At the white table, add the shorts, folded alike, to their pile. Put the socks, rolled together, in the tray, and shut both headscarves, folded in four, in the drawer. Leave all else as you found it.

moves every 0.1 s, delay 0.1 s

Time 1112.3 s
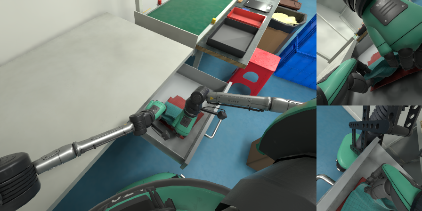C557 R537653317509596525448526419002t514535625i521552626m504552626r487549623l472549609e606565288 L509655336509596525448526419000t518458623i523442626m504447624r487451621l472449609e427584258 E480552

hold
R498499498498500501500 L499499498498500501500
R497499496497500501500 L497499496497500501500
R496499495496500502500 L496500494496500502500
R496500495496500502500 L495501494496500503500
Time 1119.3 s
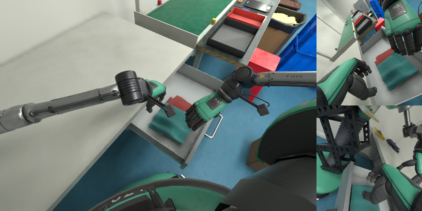C557 R545622310486599498414487451033t515523624i521571626m504571626r488572622l472573609e621531280 L502613325496600502446500416043t515482624i521425625m504424626r488424622l472422609e413560269 E480552

R527502504496515506500 L494491498501499500500
R529502504496516506500 L492491498
R529502504496516507500 L490492498500498499500
R530503503496516507500 L489492497500498499500
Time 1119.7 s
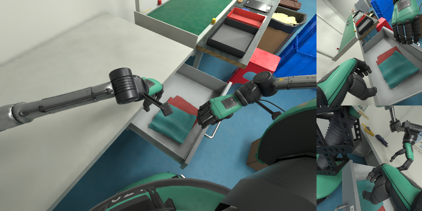C557 R556623312478597496407478471033t515523624i521571626m504571626r488572622l472573609e621522278 L499609324496600503447500415043t515482624i521425625m504424626r488424622l472422609e410559268 E480552

R530503503497516508500 L487493497500498499500
R529503503498516508500 L486492497501498499500
R527503502498516508500 L484492498500497499500
R524504502498516507500 L484493497500497499500
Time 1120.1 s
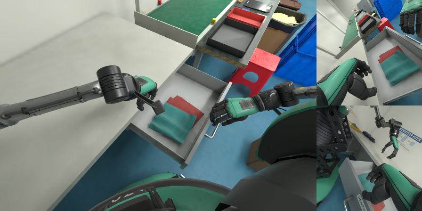C557 R568624313466594499406466493033t515523624i521571626m504571626r488572622l472573609e622519275 L494606323497600504450502413043t515482624i521425625m504424626r488424622l472422609e406558265 E480552

R522505502499515507500 L483494497500497499500e486493491
R519505502500514506500 L481495497501496499500
R516505502501514506500 L480494497501496499500
R513505501501514505500 L480495497501496499500
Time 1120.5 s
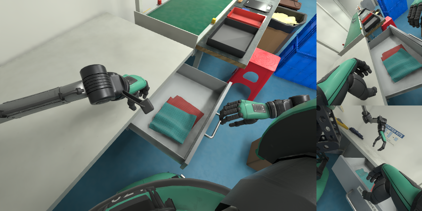C557 R576625314458590506410457512033t515523624i521571626m504571626r488572622l472573609e622520274 L487603322499600504454503411043t515482624i521425625m504424626r488424622l472422609e400556261 E480552

R511507501501513505500 L480495496500496499500
R510509501501512504500 L479496497500496499500
R509511501501511504500 L478497497501496499500
R508512500502511504500 L478498497501496499500
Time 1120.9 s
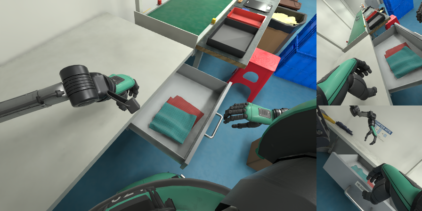C557 R580628315453587515417451527033t515523624i521571626m504571626r488572622l472573609e623522274 L478602321500600505459505409043t515482624i521425625m504424626r488424622l472422609e395554255 E480552

R507512500502511504500 L479497497501496499500
R506512500501510503500 L479497497501496499500
R505513500501509502500 L479498497501496499500
R504513500501509502500 L479499497500496499500
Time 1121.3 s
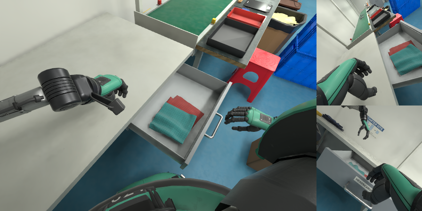C557 R583633316452584523424446538033t515523624i521571626m504571626r488572622l472573609e623527274 L470601320501600507465507407043t515482624i521425625m504424626r488424622l472422609e389553248 E480552

R504513500502509502500 L481499497500496499500
R503512500502508502500 L482499497501496499500e491493485
R502511500501507502500 L483500498501496499500
R501506500 L489500499
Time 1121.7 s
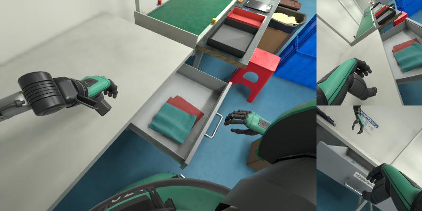C557 R584638316452582531431443545033t515523624i521571626m504571626r488572622l472573609e623532275 L462600319502600508470508405043t515482624i521425625m504424626r488424622l472422609e386552242 E480552

hold
R500500500
hold
hold
R498503501
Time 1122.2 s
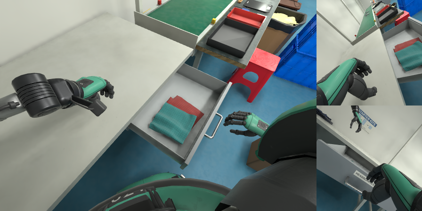C557 R585640316452582532432443546033t515523624i521571626m504571626r488572622l472573609e622534276 L460601318502600508471508405043t515482624i521425625m504424626r488424622l472422609e384551239 E480552

R496508502
R495512503
R495514503
R494515504
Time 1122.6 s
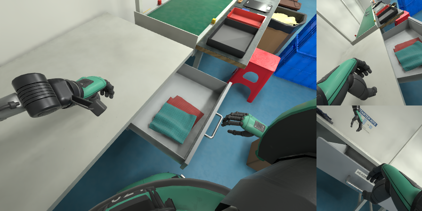C557 R583643317452582532432443546033t515523624i521571626m504571626r488572622l472573609e622537276 L460601319502600508471508405043t515482624i521425625m504424626r488424622l472422609e384551239 E480552

R493515504
R491516505
R491516505
R491515505
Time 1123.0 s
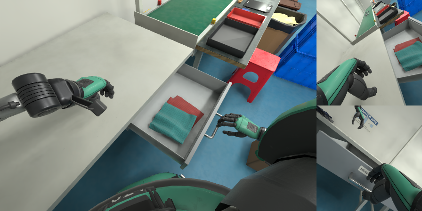C557 R580650319452582532432443546033t515523624i521571626m504571626r488572622l472573609e620543278 L460601319502600508471508405043t515482624i521425625m504424626r488424622l472422609e384551240 E480552

R491514505
R491513506
R492511505
R495506503
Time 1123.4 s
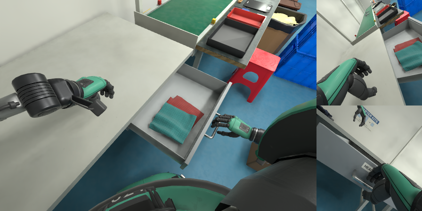C557 R577655321452582532433443546033t515523624i521571626m504571626r488572622l472573609e618550279 L460601319502600508471508405043t515482624i521425625m504424626r488424622l472422609e384551239 E480552

hold
R500500500m500501500
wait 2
Rt500505500i500494500m500495500r500495500l500495500
hold
